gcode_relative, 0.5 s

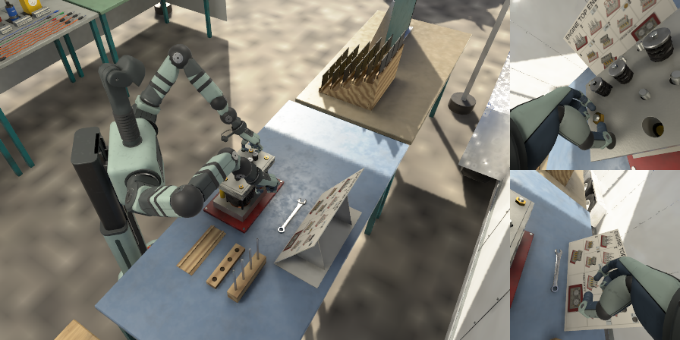R 501 -195 281, -1 1 -100, 99 10 -1, 15, tips 14 20 91, 15 58 92, 6 37 62, -9 33 55. L 503 103 196, 0 0 -100, -91 41 0, 16, tips 14 -19 91, 14 -58 92, 5 -36 62, -8 -33 55. Base. Camera 285 -1114 1428, 12 66 -74, 98 -20 -1

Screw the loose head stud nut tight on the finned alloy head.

T1 G91 G1 X-0.2 Y-0.8 Z0.0 A0.0 B0.0 C0.0 S14.4
T2 G91 G1 X-1.6 Y0.5 Z-0.1 A0.0 B0.6 C38.7 S14.8
